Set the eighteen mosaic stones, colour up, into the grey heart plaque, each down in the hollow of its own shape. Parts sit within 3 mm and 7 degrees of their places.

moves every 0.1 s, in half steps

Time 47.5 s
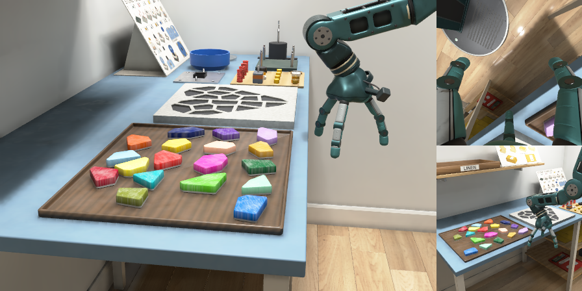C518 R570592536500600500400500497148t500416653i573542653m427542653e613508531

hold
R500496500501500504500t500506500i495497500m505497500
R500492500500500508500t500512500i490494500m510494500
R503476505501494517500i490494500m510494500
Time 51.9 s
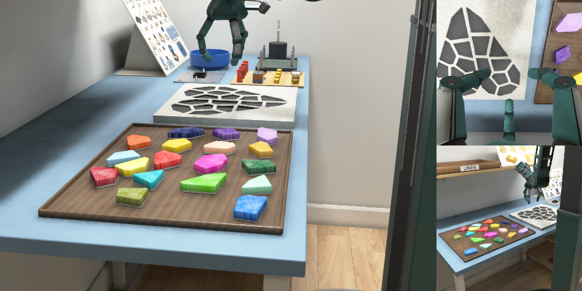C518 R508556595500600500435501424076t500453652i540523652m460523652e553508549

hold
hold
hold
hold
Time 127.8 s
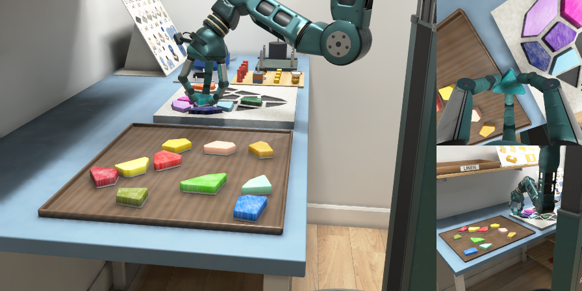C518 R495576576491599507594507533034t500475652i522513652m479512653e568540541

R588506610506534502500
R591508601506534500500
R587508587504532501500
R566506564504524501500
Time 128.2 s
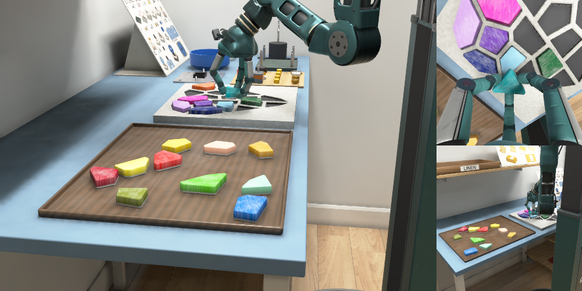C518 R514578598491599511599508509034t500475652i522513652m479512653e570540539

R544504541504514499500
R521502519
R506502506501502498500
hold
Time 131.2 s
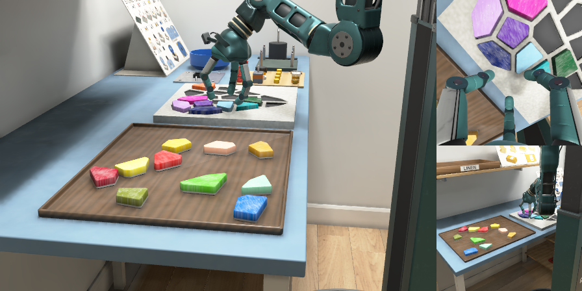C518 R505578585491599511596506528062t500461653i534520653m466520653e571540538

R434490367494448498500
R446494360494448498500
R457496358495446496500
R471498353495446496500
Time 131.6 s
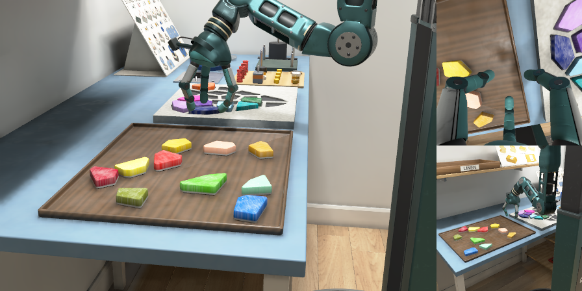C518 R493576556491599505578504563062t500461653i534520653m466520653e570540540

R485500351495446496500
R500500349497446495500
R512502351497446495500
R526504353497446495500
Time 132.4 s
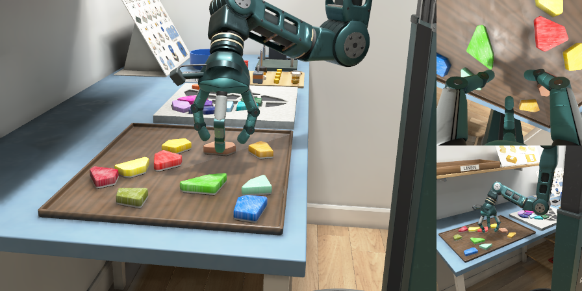C518 R503578494497600500510500599062t500461653i534520653m466520653e564539537

R577520392499454496500
R561520422499466496500
R542516452499480496500
R522510477497490497500
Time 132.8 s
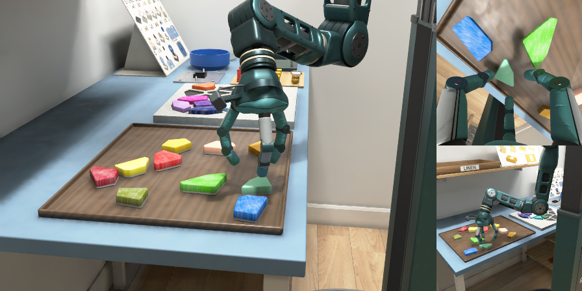C518 R516582476499600501485499599062t500461653i534520653m466520653e563539534

hold
hold
R499500502500500500500
R500500500
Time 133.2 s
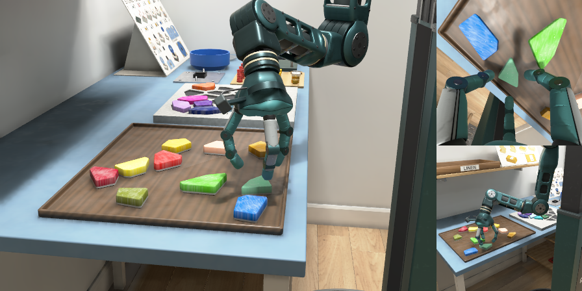C518 R517582475500600500483500599062t500461653i534520653m466520653e563539534

hold
hold
hold
R499514502t500505500i495497500m505497500
R499528502
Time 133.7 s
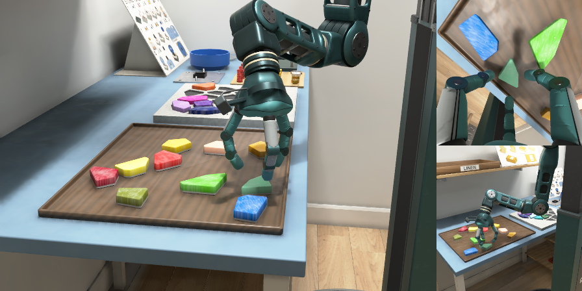C518 R517583475500600500483500599060t500462653i533519653m466519653e563539534

R500534500t500505500m505497500
R500532500t500505500i495497500m505497500
R500524500t500505500i495497500m505497500
R500516500t500505500m505497500
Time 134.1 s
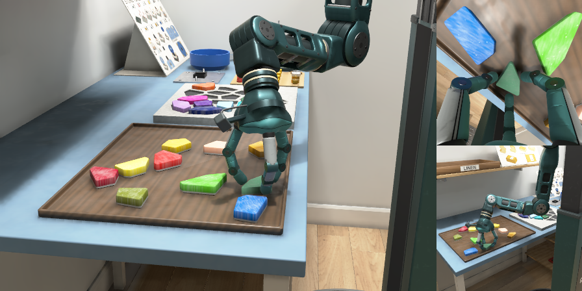C518 R517590475500600500483500599046t500469653i527516653m473516653e564539535

Rt500505500i495497500m505497500
R500502500t500505500i495497500m505497500
Rt500501499i498499499m502499499
Rt500504498i494497497m507496497
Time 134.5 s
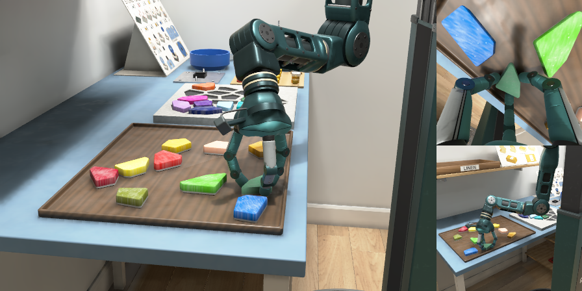C518 R517591475500600500483500599040t500472653i525514653m476514653e564539535

Rt500505498i493496497
Rm507496497
hold
hold
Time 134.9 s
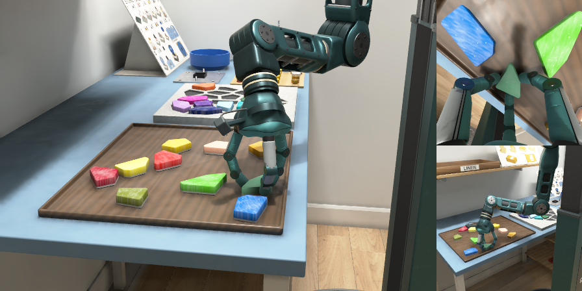C518 R517591475500600500483500599038t500472652i524514652m477513652e564539535

hold
R500498500
R500486500
R499470504500498500500
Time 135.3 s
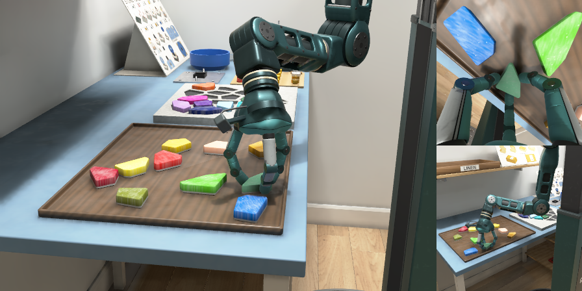C518 R517589475500600500483500599038t500472652i524514652m477513652e564539535

R498458514500492500500
R496454528500482500500
R485456558499466504500
R468460584495452511500
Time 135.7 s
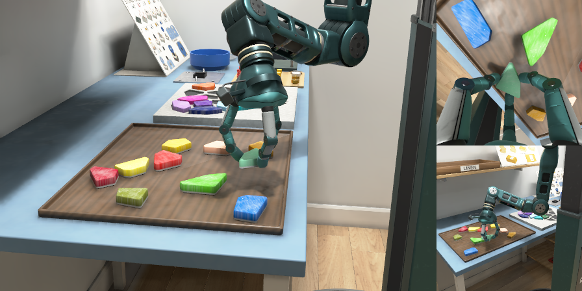C518 R514579484497600499465500594038t500472652i524514652m477513652e564539536

R436466595491452529500
R406472597489460545500
R390476602498468556500
R386478608511472562500
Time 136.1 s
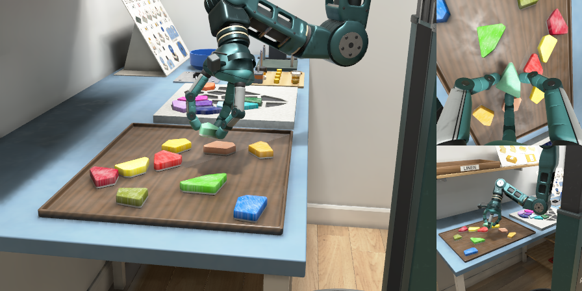C518 R493573506466593489441488580038t500472652i524514652m477513652e564539538

R394480621531470562500
R409482635548466561500
R429486652566456551500
R452490657579450536500
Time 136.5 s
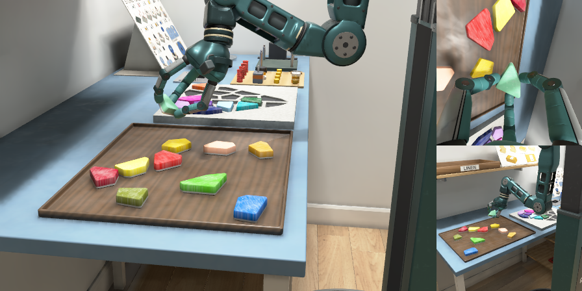C518 R475569536432573504436439547038t500472652i524514652m477513652e564539540

R483494633573456516500
R504498604561464500500
R513500588554468493500
R519500589553466489500
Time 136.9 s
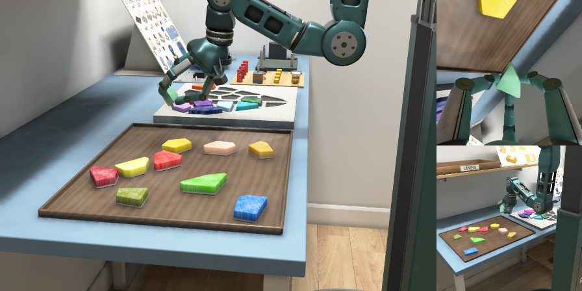C518 R475569559429569515430428497038t500472652i524514652m477513652e565539540

R546502610559460472500
R578506630565454453500
R604510626553458441500
R623514610535464433500
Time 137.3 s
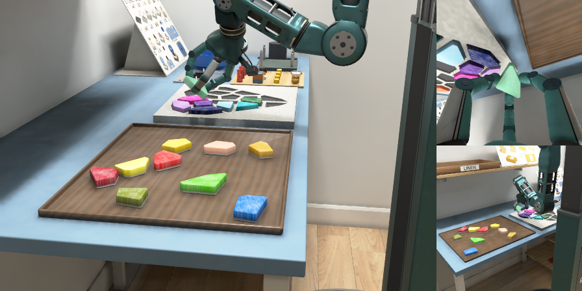C518 R493570584449583523420465451038t500472652i524514653m477513652e567540541

R637518587514470433500
R642522568496470438500
R636524560487462448500
R624522561483448459500i493495497m506498498
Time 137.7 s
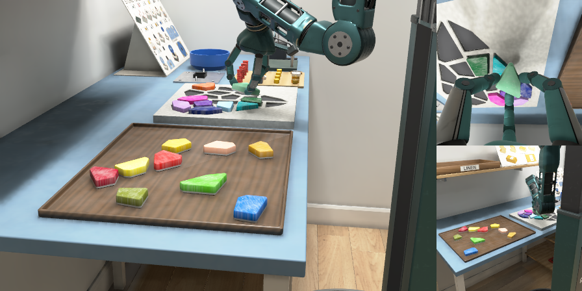C518 R523575599481598509429493430038t500472652i525514653m477513652e569540541

R599518568487430475500
R574514573493418489500
R555510560499426498500i494495497m506498498
R540504541504442501500
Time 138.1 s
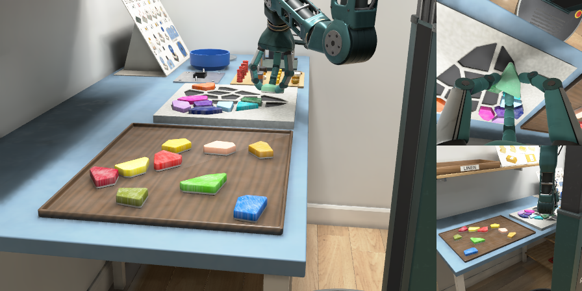C518 R538578611487599495475492404038t500472652i524514652m477513652e569540541

R523502522504464501500
R510502509502484501500
R503500503502494501500
hold
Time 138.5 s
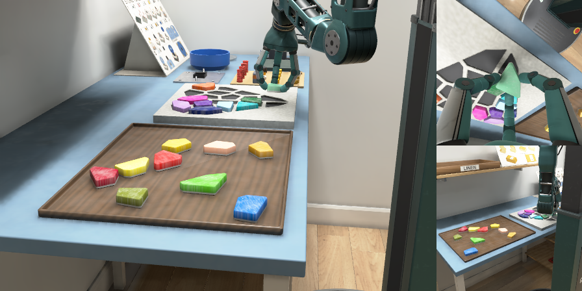C518 R540578613487599495487493401038t500472652i524514652m477513652e569540541

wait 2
R501500498
R501502498500502500500
Rt500505498i494495497m505498498
Ri494495497
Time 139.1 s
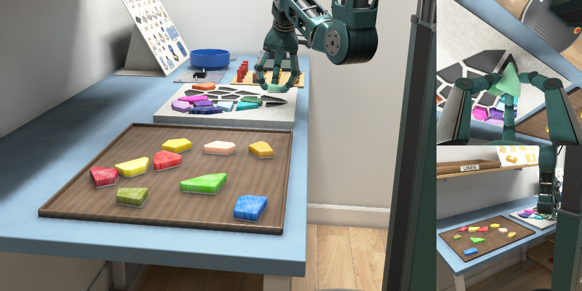C518 R540579613487599495486493401038t500472652i524514652m477513652e570540540

Ri494495498m505498498
hold
R500500500
R500510500i493495498m505498499
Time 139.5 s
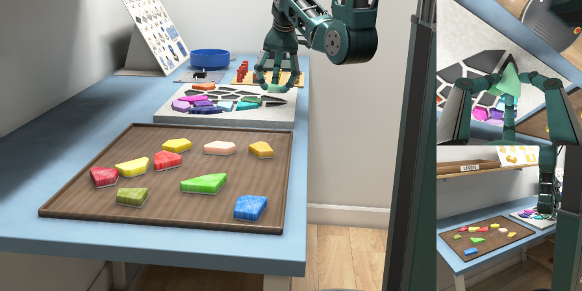C518 R540579613487599495486493401038t500473652i525514652m477513652e570540540

R499522502500502500500i493495498m505498499
R499528502i493495498m505498499
R500526500500502500500i493495497m505498498
R500520500
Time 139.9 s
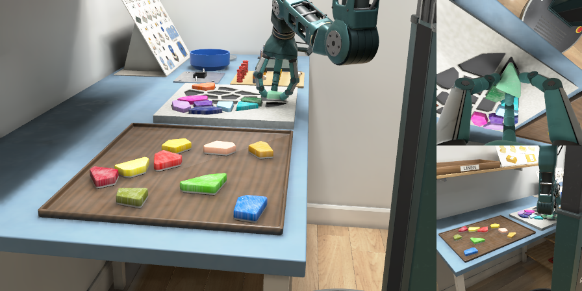C518 R540584613487599495485493401038t500473652i525514653m477513653e570540539

R500516500i494495497m505498498
R500512500i494495497m505498498
R500508500i494495498m505498499
Ri494495498m505499499
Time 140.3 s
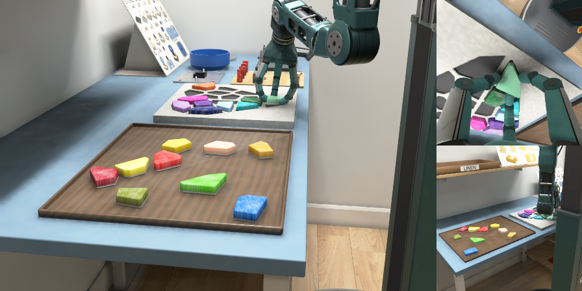C518 R540587614487599495485493401038t500473652i525514652m477513652e570540539

Ri494495498m505499499
Ri494495497m505499498
Ri494495497m506499498
Rt500503499i495496498m504499499
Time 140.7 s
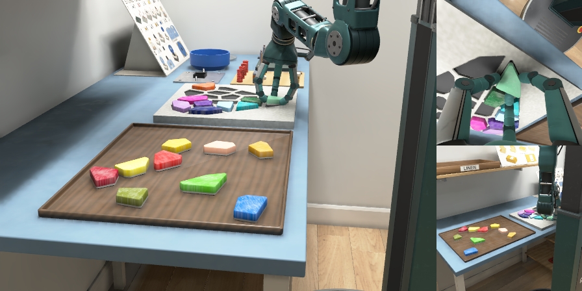C518 R540587614487599495485493401038t500473652i525514652m477513652e570540539

Rt500501500i498499500m501500500
R500500500500498500500t500499500i501500500m499500500
Rt500499500i501501500m499501500
Rt500498500i502501500m498501500
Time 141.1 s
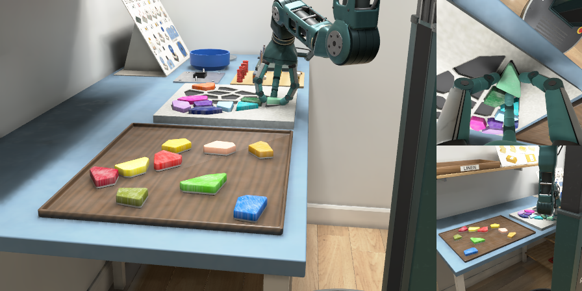C518 R540587614487599495486493401041t500472652i525515652m475514653e570540539

R500496500t500498500i503502500m498501500
R500492500t500494500i506503500m494504500
R496486499t500489500i510506500m490506500
R487480494501496498500t500486500i511506500m488507500
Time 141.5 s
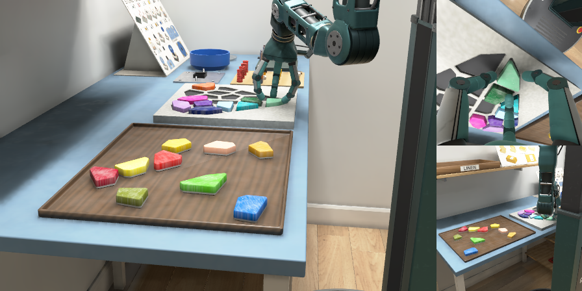C518 R540585613487599495486493401057t500463652i532519652m469518653e570540539

R460472481501484498500
R431466466501472498500
R400468443501460496500
R381474424501450496500
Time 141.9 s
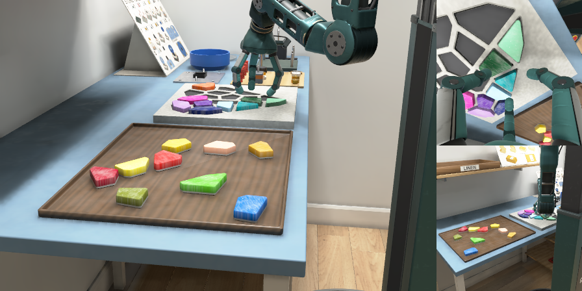C518 R523578604492599494510495401072t500455652i538522652m462522653e569540540

R379484409501446496500
R383490398501446498500
R392496388502446499500
R401498380502446499500
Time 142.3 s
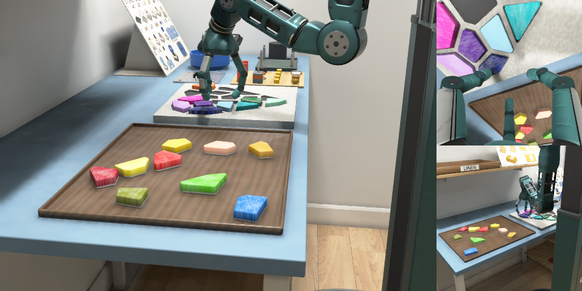C518 R499576581497600494548496412072t500455652i538522652m462522653e566539542

R409500372502448499500
R419502367502450501500
R429504361502452501500
R441506357500454500500
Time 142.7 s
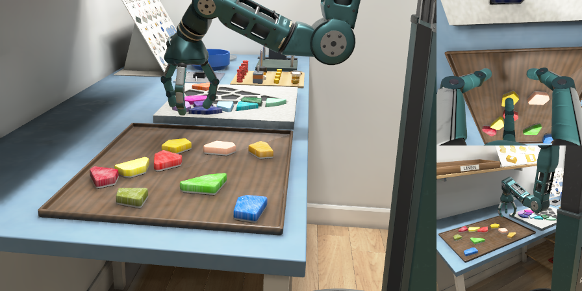C518 R482576552500600497576498435072t500455652i538522652m462522653e559539541

R451506351500454500500
R462510349502456501500
R476516353502458501500
R487520364502462501500
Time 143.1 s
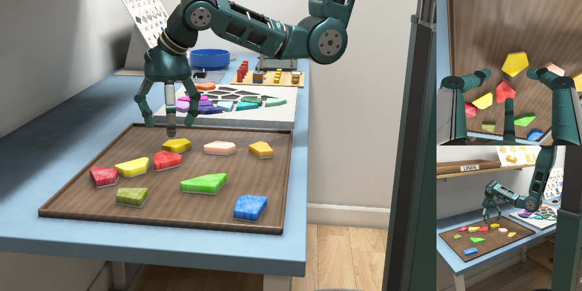C518 R475579521501600500593499463072t500455652i538522652m462522653e552538535

R495520398501472502500
R501516435499484502500
R501510469498492501500
R498504491
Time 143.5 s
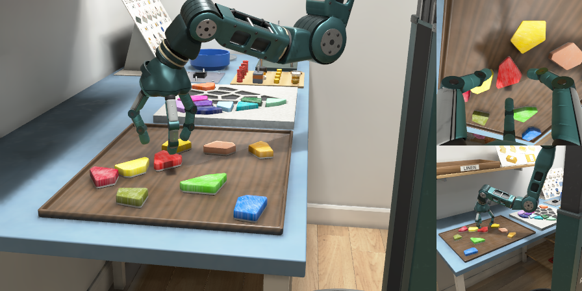C518 R475582508500600501597500474072t500455652i538522652m462522653e550537531

hold
hold
hold
hold
R500514500t500505500i496498500m505497499
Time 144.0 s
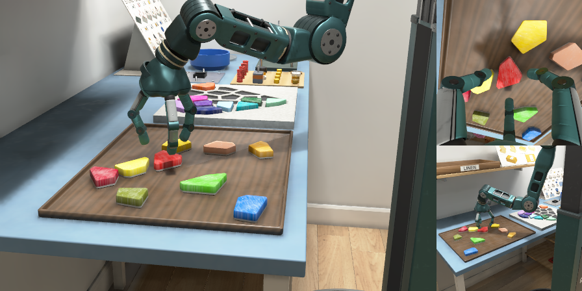C518 R475582508500600500596500474072t500455652i538522652m462522653e550537531

R499528502
R499534502500502500500t500505500i496498500m505497500
R499532502t500505500i496498500m504498500
R500526500t500505500i496498500m504498500
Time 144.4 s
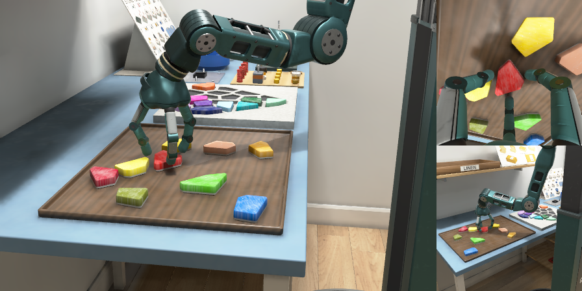C518 R474588509500600500596500473062t500461652i535520652m467519652e551537531

R500516500t500505500i496498500m504498500
R500508500t500505500i496498500m504498500
Rt500505500i496498500m504498500
Rt500500501i496498500m501499500
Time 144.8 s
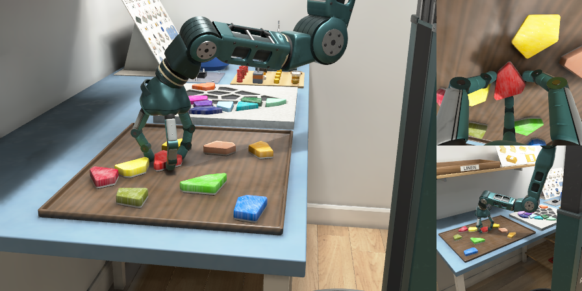C518 R474591509500600500596500473051t500467653i530517652m470517653e551537531

Rt500499500i496498500m499500500
Rt500502499i499499499m502499499
Rt500507498i495497498m507496498
Rt500508498m508495498
Rm507496498
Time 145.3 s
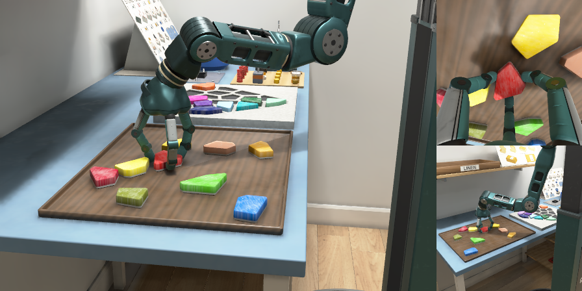C518 R474591509500600500596500473049t500467652i529516652m471517652e551537531

hold
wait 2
R500486500498500499500
R499472502
R499462504500502500500
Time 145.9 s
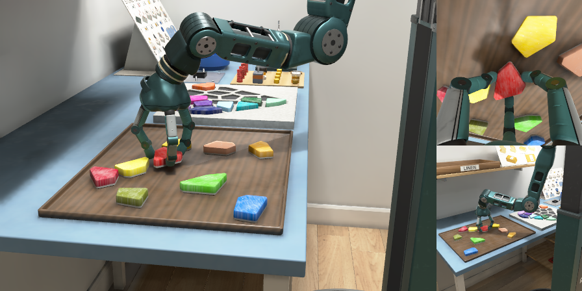C518 R474588509500600500596500473049t500467653i529516652m471517652e551537531

R501458511500508500500
R508460536500526500500
R516464563501548498500
R529474590501572498500
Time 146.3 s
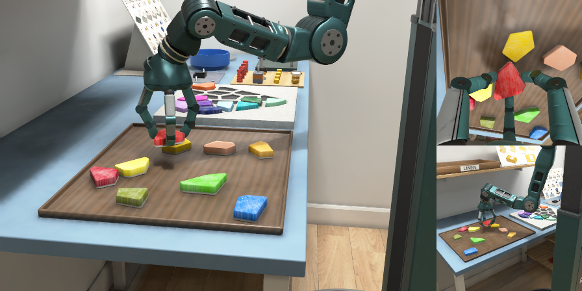C518 R476580516500600500589500455049t500467653i529516652m471517652e551537532

R540484608501588498500
R552492612501598496500
R556494605502600499500
R546494597503598505500
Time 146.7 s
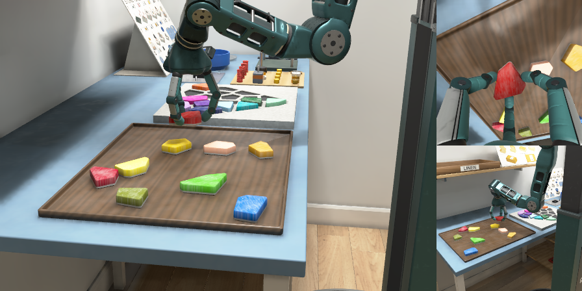C518 R486577539500600499539499408049t500467653i529516652m471517652e555538537

R528494594502594515500
R502488597500588527500
R481484597500582540500
R468482591497580545500
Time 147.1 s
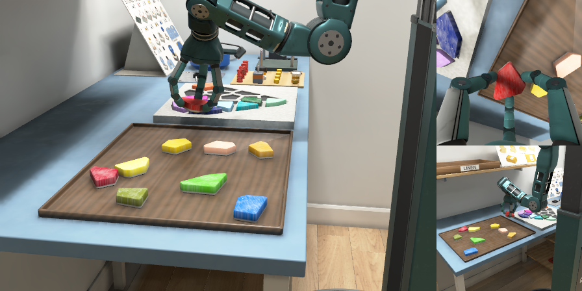C518 R487575560480598503475498403049t500467653i529516652m471517652e557539540

R465482581492578548500
R459482565483574549500
R455484551476572551500
R455486539470572551500
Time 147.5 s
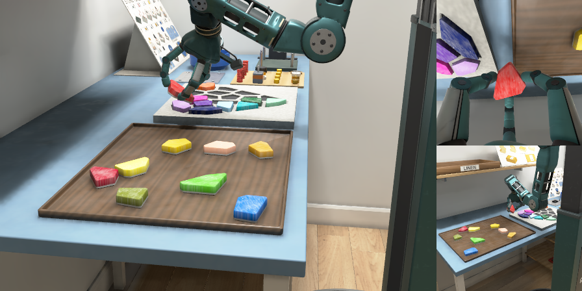C518 R478571575450586511432469433049t500467653i529516652m471516652e555538543

R456488527462574549500
R459490517453576546500
R465492512445580542500
R474496509440582534500i495496498m505496498
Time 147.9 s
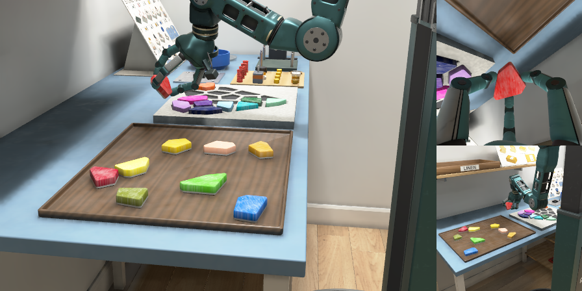C518 R468569579431570520428431493049t500467653i529516652m471516652e554538546

R484498506436582526500i495496499m505496499
R493500502434580518500m505495499
R501502502433578509500m505495499
R510506507434576499500m506495498
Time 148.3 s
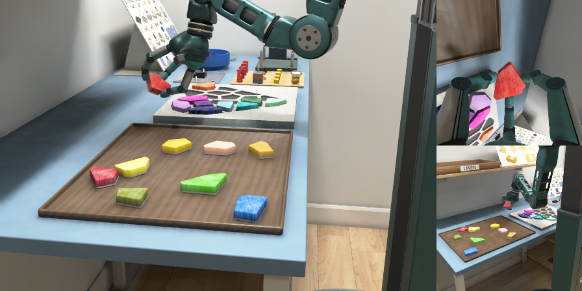C518 R466569580436572527456437564049t500467653i528516652m471517653e552537549

R517508513437574494500m505495498
R525510522443572487500i495496498m505495498
R534514531448572480500i495496498m505495498
R543516544452572471500i495496498m505495498
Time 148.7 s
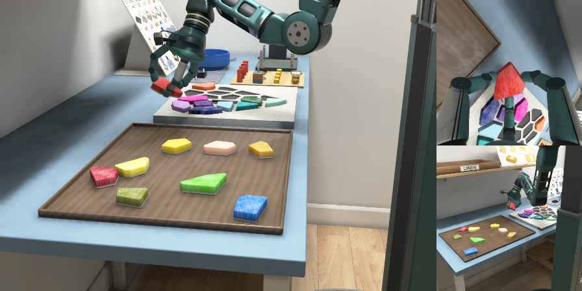C518 R472572585458588522499476597049t500467653i528516652m471517653e549536554

R548518556458572466500i495496498m505495498
R551520568467574465500i495496498m505495498
R549520580475578465500i495496498m505495498
R521512603486588479500i496496498m505495498
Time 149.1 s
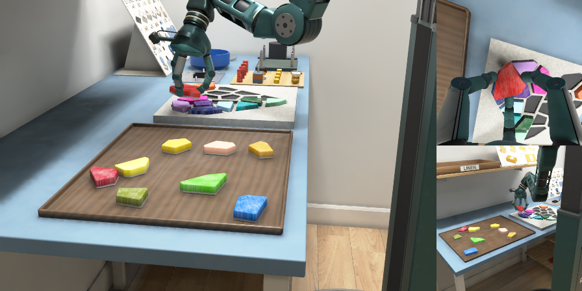C518 R484577599492599510549495587049t500467653i528516652m471517652e544532564

R494506624496596493500i496496499m505495498
R489502634502600499500i496496499m505495498
R494502636504598501500i495496499m505495498
R506502631506594502500i495496498m505495498
